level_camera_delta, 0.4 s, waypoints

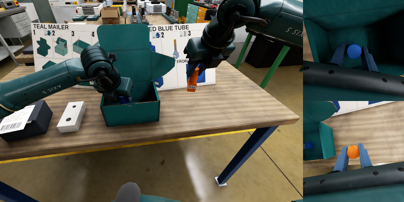R 138 214 396, -10 89 44, 97 -1 23, 24. L -107 328 402, 12 89 44, 97 -1 -24, 36. Base. Camera 406, 0 65 76, 100 0 0

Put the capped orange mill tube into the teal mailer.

R497498500500500500477 L500496500500500500508 B500500500
